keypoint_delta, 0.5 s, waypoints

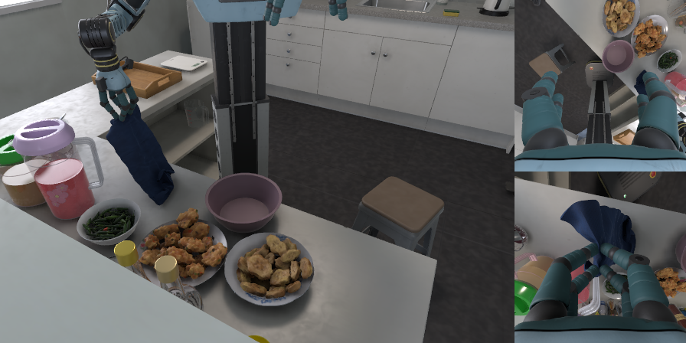R -384 447 882, 2 100 6, 95 0 -33, 0, tips 18 -8 131, 19 7 132, -19 7 132, -19 -9 132. L 87 143 673, 0 100 0, -96 0 -27, 112, tips 19 66 131, 19 -66 131, -19 -66 131, -19 66 131. Camera 678, 0 60 80, 100 1 0

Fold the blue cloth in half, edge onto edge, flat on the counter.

R440416537498501504505501499t500528482i500460469m500460467r500540470 L500500500500500500500500500
